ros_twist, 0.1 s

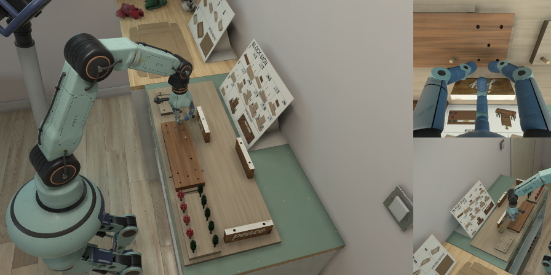R 414 206 106, 0 -1 -100, 50 87 0, 22, tips 0 -19 147, 17 10 147, -17 9 146. Base. Camera 257 -720 1033, 18 64 -74, 97 -25 2

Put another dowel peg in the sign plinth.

twist: {linear: {x: -0.006, y: 0.262, z: 0.006}, angular: {x: 0.00, y: 0.00, z: 0.00}}
gripper: {position: 0.022}
thumb: {thumb_x: 0.000, thumb_y: 0.000, thumb_z: 0.000}
index: {index_x: 0.000, index_y: 0.000, index_z: 0.000}
middle: {middle_x: 0.000, middle_y: 0.000, middle_z: 0.000}
cmd_vel: {linear: {x: 0.000, y: 0.000}, angular: {z: 0.00}}
